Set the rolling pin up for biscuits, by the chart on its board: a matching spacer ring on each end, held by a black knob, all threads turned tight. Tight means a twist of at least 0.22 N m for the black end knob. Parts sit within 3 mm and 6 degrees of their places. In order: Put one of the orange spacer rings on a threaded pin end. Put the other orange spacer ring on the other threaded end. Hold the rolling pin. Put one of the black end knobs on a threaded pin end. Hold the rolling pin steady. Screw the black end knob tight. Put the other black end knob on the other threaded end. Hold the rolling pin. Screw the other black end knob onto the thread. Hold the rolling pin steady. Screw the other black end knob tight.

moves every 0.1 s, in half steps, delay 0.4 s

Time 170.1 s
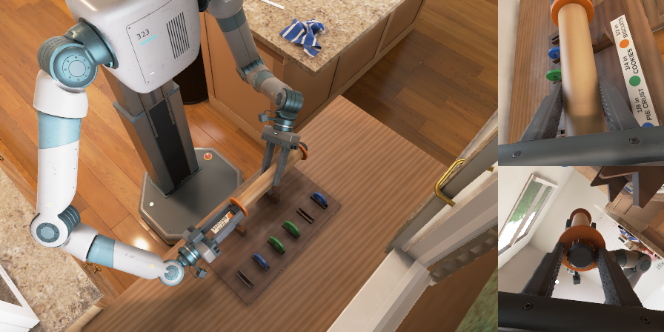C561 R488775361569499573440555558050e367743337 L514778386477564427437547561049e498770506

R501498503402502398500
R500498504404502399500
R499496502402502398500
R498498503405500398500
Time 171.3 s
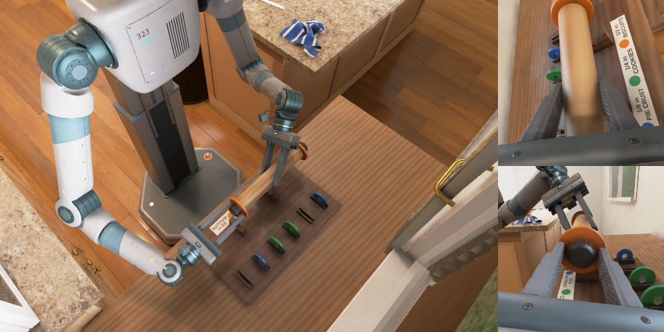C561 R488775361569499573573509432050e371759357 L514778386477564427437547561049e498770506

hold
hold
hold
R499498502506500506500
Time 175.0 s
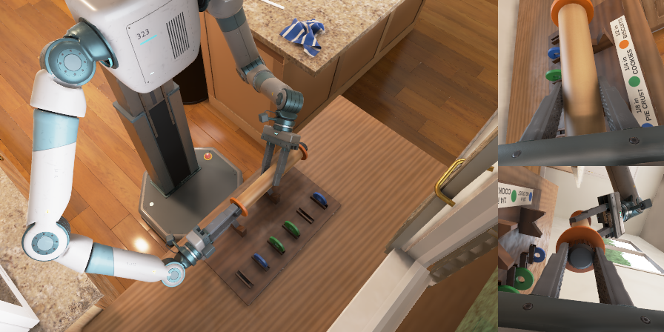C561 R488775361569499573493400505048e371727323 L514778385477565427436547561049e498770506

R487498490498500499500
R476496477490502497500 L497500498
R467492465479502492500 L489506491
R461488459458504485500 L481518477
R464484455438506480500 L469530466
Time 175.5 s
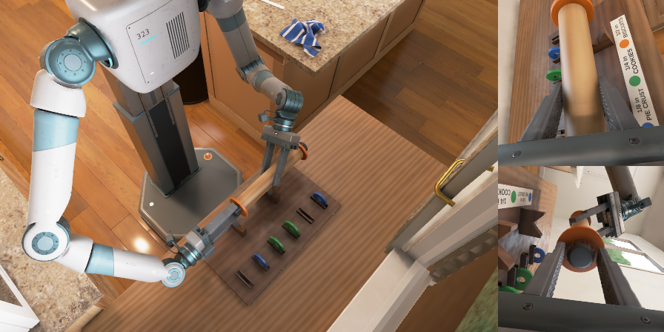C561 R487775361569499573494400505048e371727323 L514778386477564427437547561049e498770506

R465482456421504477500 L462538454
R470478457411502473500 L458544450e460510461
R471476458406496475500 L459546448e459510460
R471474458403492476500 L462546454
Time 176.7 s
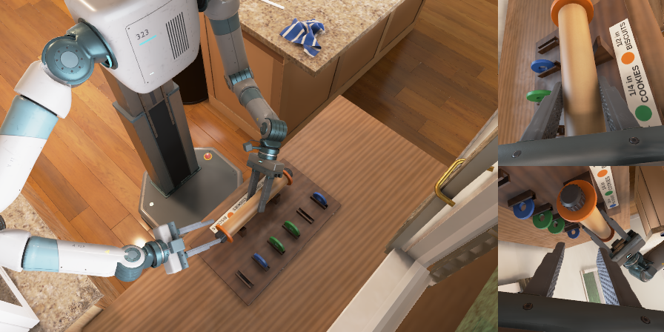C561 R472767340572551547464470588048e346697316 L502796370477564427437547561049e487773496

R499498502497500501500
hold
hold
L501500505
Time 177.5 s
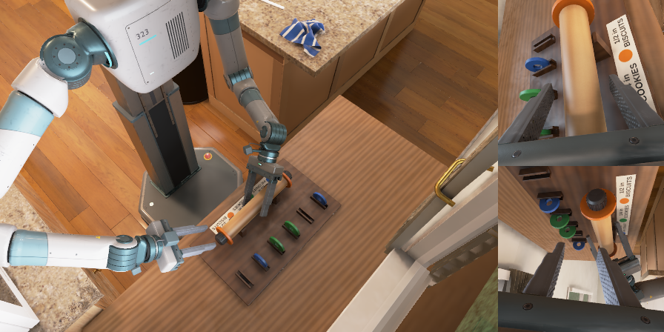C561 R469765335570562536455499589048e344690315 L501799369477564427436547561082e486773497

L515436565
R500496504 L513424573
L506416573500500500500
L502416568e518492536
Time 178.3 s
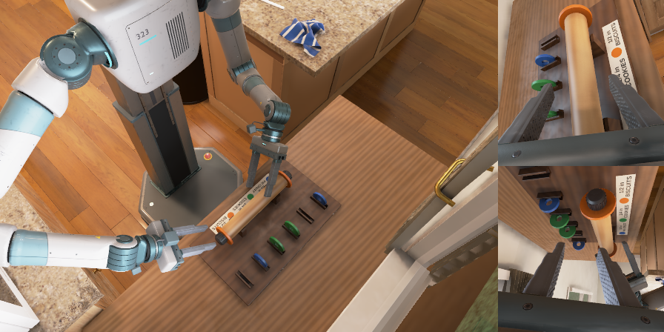C561 R469765335570562536455499589048e344690315 L505785383477564427436547561082e490772506

hold
hold
hold
hold
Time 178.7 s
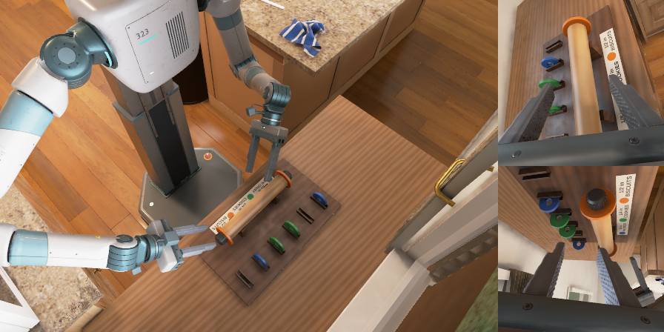C561 R469765335570562536455499589048e344690315 L504776390477564427436547561082e492771510

hold
hold
hold
hold
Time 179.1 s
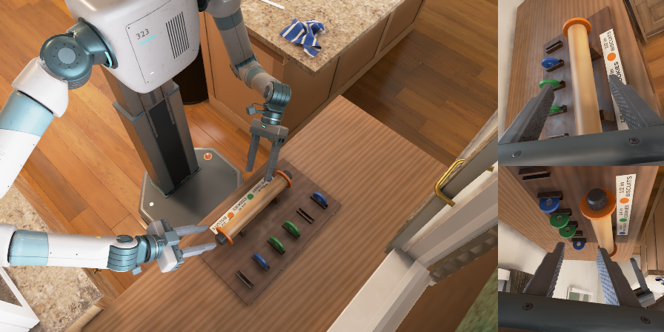C561 R469765335570562536455499589048e344690315 L504775390477564427436547561082e492771510

hold
hold
hold
hold
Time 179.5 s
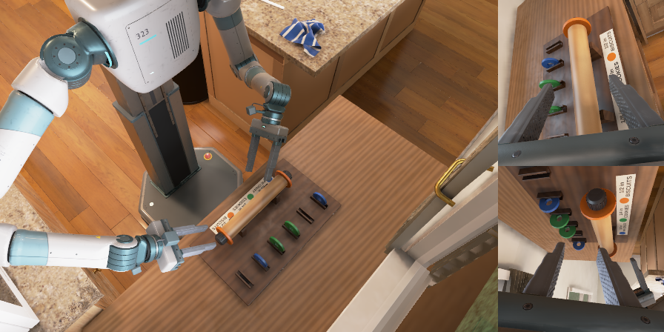C561 R469765335570562536455499589048e344690315 L504775390477564427436547561082e492771510

done
